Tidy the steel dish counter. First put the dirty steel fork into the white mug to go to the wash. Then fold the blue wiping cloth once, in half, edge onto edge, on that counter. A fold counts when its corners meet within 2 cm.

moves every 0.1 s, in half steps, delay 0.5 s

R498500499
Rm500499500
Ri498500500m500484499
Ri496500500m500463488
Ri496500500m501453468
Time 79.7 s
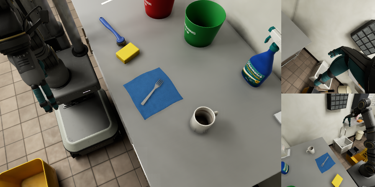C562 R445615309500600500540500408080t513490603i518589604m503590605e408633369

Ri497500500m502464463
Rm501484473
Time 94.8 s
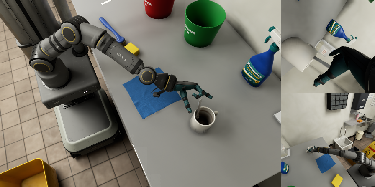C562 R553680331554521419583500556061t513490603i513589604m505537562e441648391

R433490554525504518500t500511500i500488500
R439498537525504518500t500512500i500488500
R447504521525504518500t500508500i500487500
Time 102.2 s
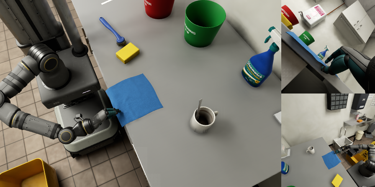C562 R473714336576556534551417523005t513526605i513552606m505537562e355690339

Rt500508499
R501500498499500502500t501506498i501496499
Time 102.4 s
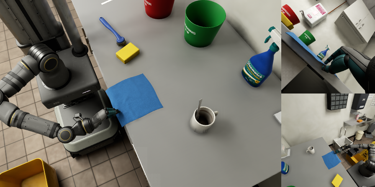C562 R473713336574558533553419524000t513530605i513548606m505537562e355687340

R501496498496500509500t501506498i501495499m500500498
R503492499491500518500i501494498
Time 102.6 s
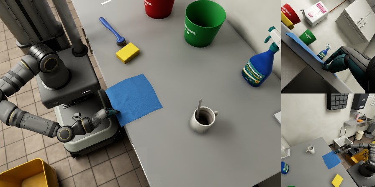C562 R473713336573561532555420524000t513532605i514544606m505537562e356685340

R506488502487500529500m500500498
R507486505482500536500
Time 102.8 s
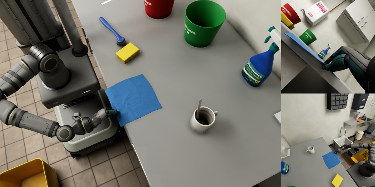C562 R473713336572561532556421525000t512532606i514543606m505537562e356684340

R509484505480500542500m500500499
R511484506479500544500
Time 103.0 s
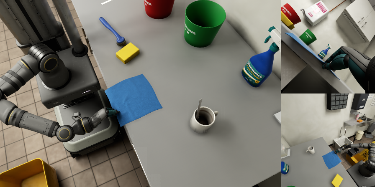C562 R473713336572561532556421525000t512533606i514544606m505537562e356684340

R511486504481500544500m500500499
R513486505481500544500
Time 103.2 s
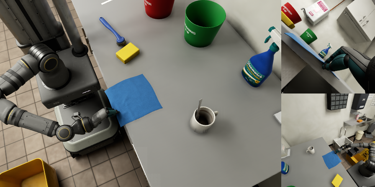C562 R473713336570565531559424526000t513533606i514544606m505537561e356681340

R513486505481500544500
R515488506479500544500
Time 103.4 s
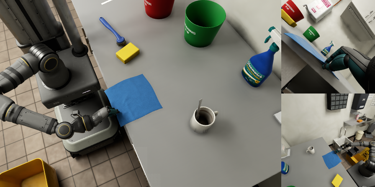C562 R473712336563572528566431529000t513533606i514544606m505537560e358674340

R515488506479500545500
R516490508479500545500
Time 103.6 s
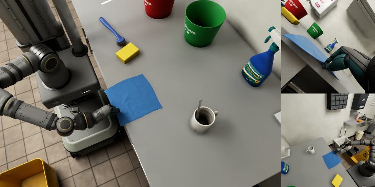C562 R474711337554581524574441533000t513533606i514544606m505537560e362664342

R519490507479500544500
R518490509479500544500
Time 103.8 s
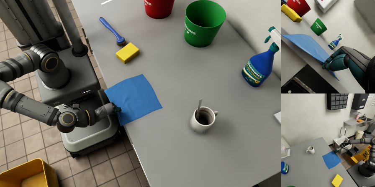C562 R474710337543588520580453536000t513533606i514544606m505537559e367656345

R521492508479500544500
R522492510479502544500
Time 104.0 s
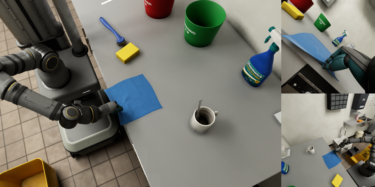C562 R475709337532594515586465538000t513533606i514544606m505537559e372648348

R522492508479502544500
R522494508479500544500
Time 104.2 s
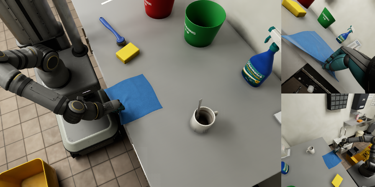C562 R476709338519598509589479540000t513533606i514544606m505537559e379642353

R519494507482500538500
R515496506484500530500
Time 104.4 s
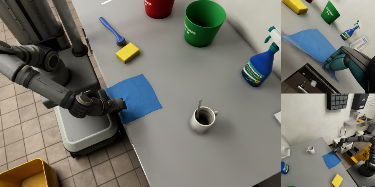C562 R477708338507600504591492541000t513533606i514544606m505537559e386637357

R509498504489502519500
hold
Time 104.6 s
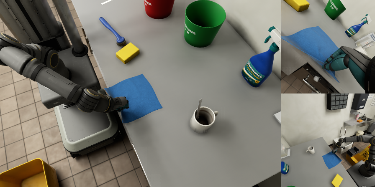C562 R478708339495600498591505541000t513533606i514544606m505537559e392635360

hold
hold
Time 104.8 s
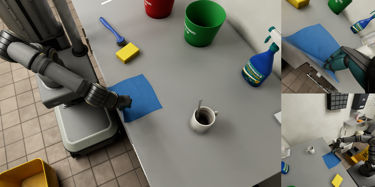C562 R480707339483598493590519540000t513533606i514544606m505537559e398634362

hold
R515500506497500507500
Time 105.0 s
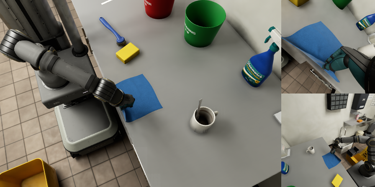C562 R481707340473596488587529539000t513533606i514544606m505537559e402635362

R531500514494500517500
R555500525491500524500
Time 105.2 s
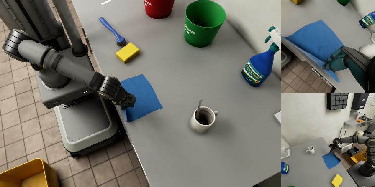C562 R482707340469594486586534538000t513533606i514544606m505537559e404635362

R570500530488500527500
R578498536490500520500
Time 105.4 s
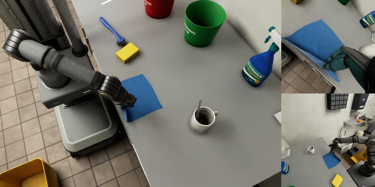C562 R482707340469594486586534537000t513533606i514544606m505537559e404635362

R581496539
R581492539
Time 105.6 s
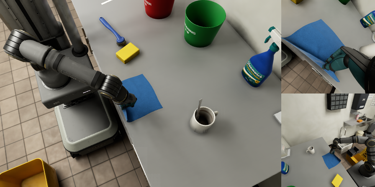C562 R483707340467593485586536537000t513533606i514544606m505537559e405635362

R577490540
R566490533
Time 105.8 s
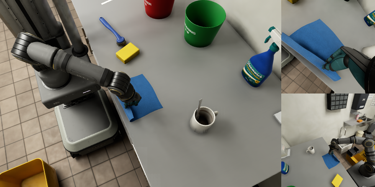C562 R487707342460590483583543536000t513533606i514544606m505537559e410637361

R550492525
R531496514
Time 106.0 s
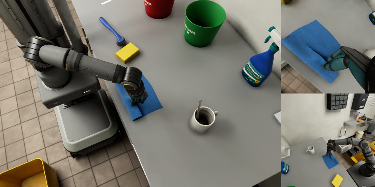C562 R493707345455587480580549535000t513533606i514544606m505537559e418641361

R515498506500500500500
hold
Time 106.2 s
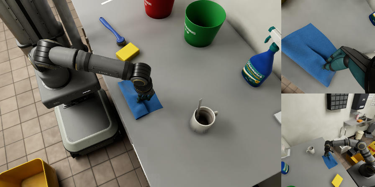C562 R500706348454587480579550535000t513533606i514544606m505537559e424644361

R500498500
hold
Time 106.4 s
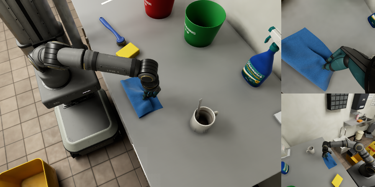C562 R506705351454587480579550535000t513533606i514544606m505537559e429648362

hold
R503498503
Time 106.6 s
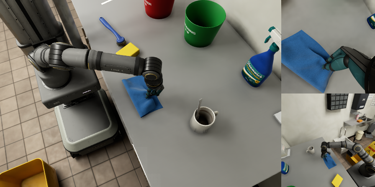C562 R508705352454587480579550535000t513533606i514544606m505537559e432650363

R508500507
R513500511
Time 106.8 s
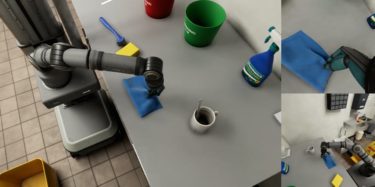C562 R509705353454586480579550535000t513533606i514544606m505537559e433651363

R515500512
R509500510
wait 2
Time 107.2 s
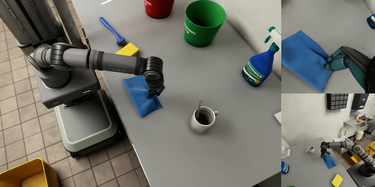C562 R509705353454587480579550535000t513533606i514544606m505537559e433651363

hold
R506500502
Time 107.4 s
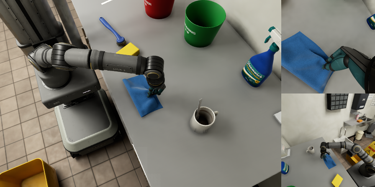C562 R510705354454587480579550535000t513533606i514544606m505537559e434652364

R511502504
R515510501
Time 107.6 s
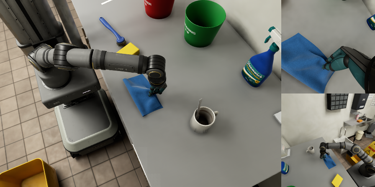C562 R511705355454586480579550535000t513533606i514544606m505537559e436653365

R511518498501500498500
R507520494501500496500
R504518495
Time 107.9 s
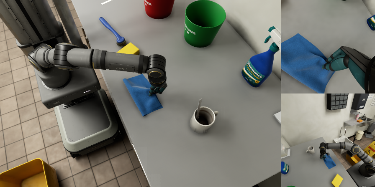C562 R511705355454587480579550535000t513533606i514544606m505537559e436653365

hold
hold
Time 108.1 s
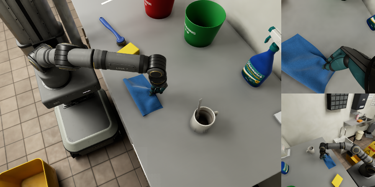C562 R512705355454587480579550535000t513533606i514544606m505537559e437653365

hold
hold
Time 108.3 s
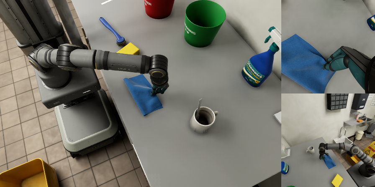C562 R513707355454587480579550535000t513533606i514544606m505537559e438655365

hold
Rt500503498i500498499m500500501
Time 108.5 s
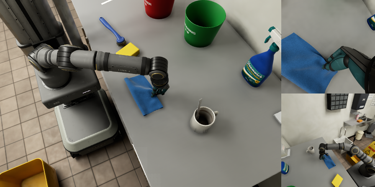C562 R514709355455587480580549535000t513533606i514544606m505537559e438655365

Rt500498499i499504500m500500502
Rt500494499i498508500m500500503
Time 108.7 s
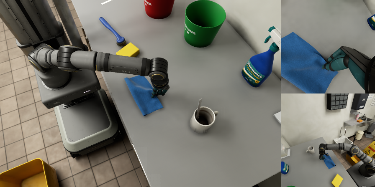C562 R514709355455587480580549535000t513533606i514544606m505537559e438655364

Rt501493500i499508500
Rt500495500
hold
Ri500501500
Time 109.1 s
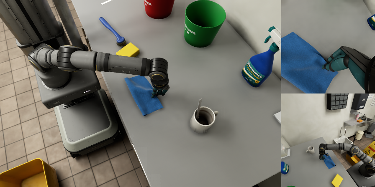C562 R514709355455587480580549535000t512533605i514544606m505537559e438655364

hold
R504496501501500496500
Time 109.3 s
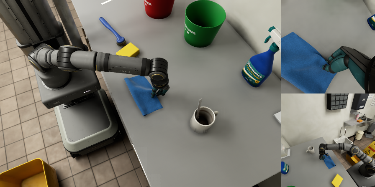C562 R514709355455587480580549535000t512530605i513549606m505537561e438655364

R509494504504500491500
R514486507507500486500
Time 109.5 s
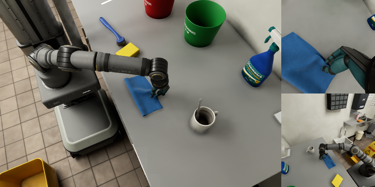C562 R514709355455587480580549535005t513526605i513552606m505537562e438655364

R516478508510500480500
R512462509512500474500
R506450507512500473500
R500456504510500480500
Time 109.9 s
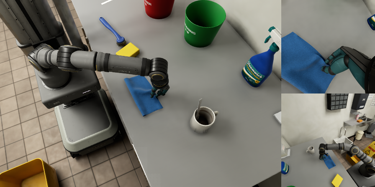C562 R514709355456587481580548535005t512526605i513552605m505537562e438655364

hold
R498490499502500494500
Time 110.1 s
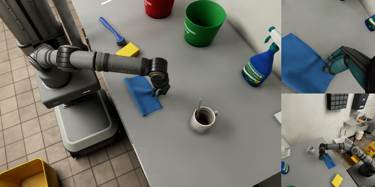C562 R516709355459589482582545536005t512526605i513552605m505537562e437655364

R498496499
hold
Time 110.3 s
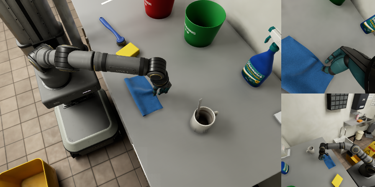C562 R517706356464592484584539537005t512526605i513552605m505537562e435653363

hold
R473478492502514494500t500495500i499505500
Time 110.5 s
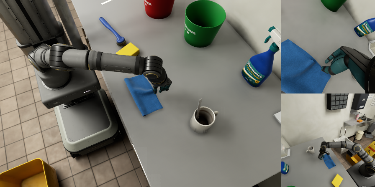C562 R518702357471595487587532538005t512526605i513552605m505537562e432650362

R448458485503528486500t500489500i499511500
R424442480503540482500t501484500i500515500
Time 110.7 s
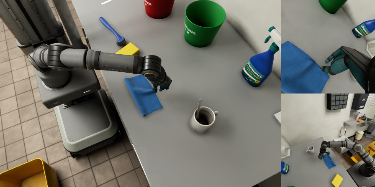C562 R518701357473595488587530538005t512526605i513552605m505537562e431650362

R416438479503546480500t500482500i500517500
R414438478505548481500t500482500i500518500
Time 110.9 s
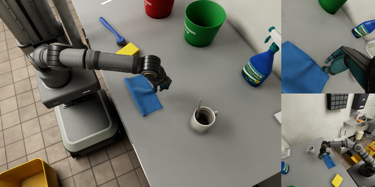C562 R518701357473596488588529538005t512526605i513552605m505537562e431650362

R416440479505546481500t500482499i500518499
R425448483504540482500t500483498i500516498
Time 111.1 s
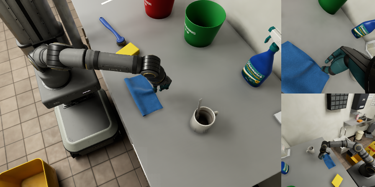C562 R517701357474596489588529537007t512526605i513553605m505537562e430649362

R441460486503532486500
R463476490503522493500t500494499
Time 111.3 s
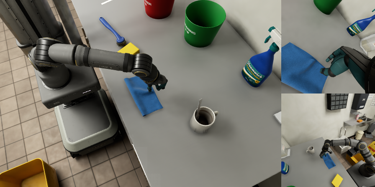C562 R512696356478597492593524528019t513517605i512562606m505537562e422642363

hold
hold
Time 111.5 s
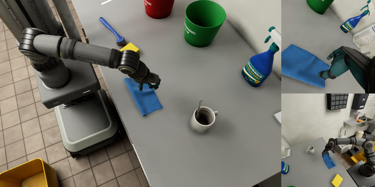C562 R505691354483598496597518516036t513506605i512573606m505537562e412635367

hold
hold
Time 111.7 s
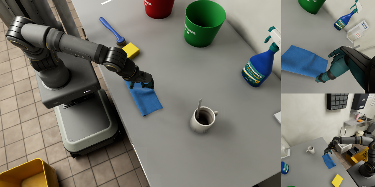C562 R499686353488599499599512504052t513495604i512585605m505537562e405630374

hold
R499498497
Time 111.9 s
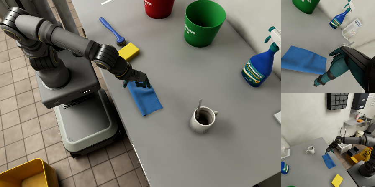C562 R495684352491600500600509496060t512490603i512589604m505537562e401628380

hold
hold
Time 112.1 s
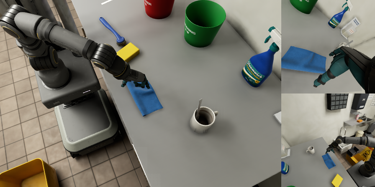C562 R495684352491600501599509494061t513489603i512589604m505537562e401627381

hold
hold
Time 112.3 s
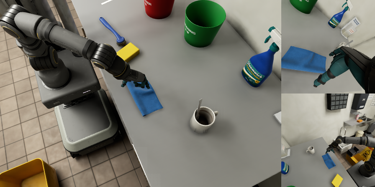C562 R495684352491600501599509494061t513489603i512589604m505537562e401627381

hold
hold
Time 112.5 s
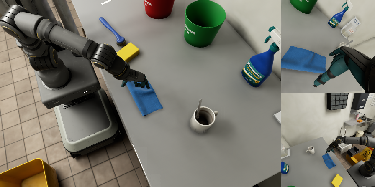C562 R495684352491600501599509494061t513489603i512589604m505537562e401627381

hold
hold
